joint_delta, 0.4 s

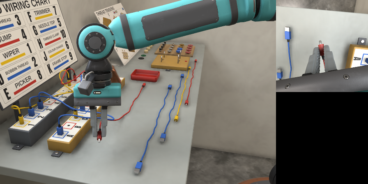R joints -25 5 99 11 75 91, 629 312 81, -6 17 -98, 93 36 1, 11. Base. Camera 359 842 455, 28 -87 -41, -95 -31 0

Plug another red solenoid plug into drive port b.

R442482497234495389489 B500500500
